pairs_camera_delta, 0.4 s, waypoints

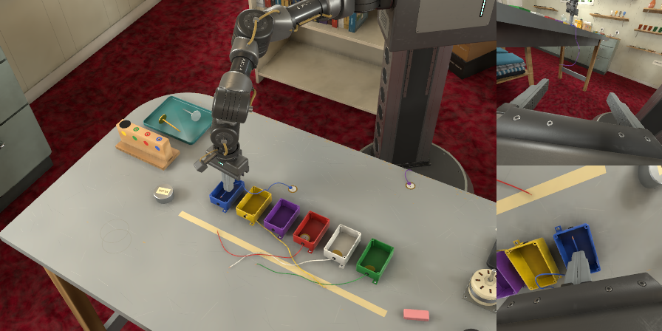R -54 56 1560, 1 71 71, -79 -43 44, 0. L 783 50 1661, -98 9 20, 8 -72 69, 110. Camera 2062, -8 -67 -73

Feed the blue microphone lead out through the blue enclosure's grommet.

R: position x=-1 y=+12 z=+9 rotation rx=+0.8 ry=+0.5 rz=-0.6 | L: position x=+0 y=+0 z=+0
